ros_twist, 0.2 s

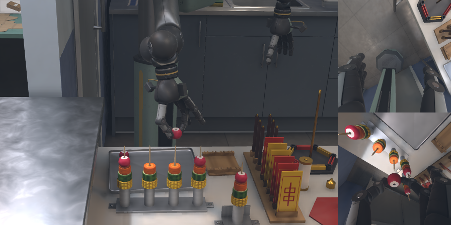R 499 -757 244, 23 -3 -97, 13 99 0, 26, tips 0 -23 145, 23 79 144, 0 20 146, -23 87 141. L 481 -61 280, 0 0 -100, 0 -100 0, 126, tips 0 76 145, 23 -74 147, 0 -74 147, -23 -74 147. Base. Camera 1195 -1807 855, -52 75 -41, 82 57 2

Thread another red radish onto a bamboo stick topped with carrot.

right_twist: {linear: {x: 0.005, y: 0.001, z: -0.052}, angular: {x: -0.04, y: 0.00, z: 0.00}}
right_gripper: {position: 0.011}
right_thumb: {thumb_x: 0.000, thumb_y: 0.000, thumb_z: 0.000}
right_index: {index_x: 0.000, index_y: 0.000, index_z: 0.000}
right_middle: {middle_x: 0.000, middle_y: 0.000, middle_z: 0.000}
right_ring: {ring_x: 0.000, ring_y: 0.000, ring_z: 0.000}
left_twist: {linear: {x: 0.000, y: 0.000, z: 0.000}, angular: {x: 0.00, y: 0.00, z: 0.00}}
left_gripper: {position: 0.126}
left_thumb: {thumb_x: 0.000, thumb_y: 0.000, thumb_z: 0.000}
left_index: {index_x: 0.000, index_y: 0.000, index_z: 0.000}
left_middle: {middle_x: 0.000, middle_y: 0.000, middle_z: 0.000}
left_ring: {ring_x: 0.000, ring_y: 0.000, ring_z: 0.000}
cmd_vel: {linear: {x: 0.000, y: 0.000}, angular: {z: 0.00}}
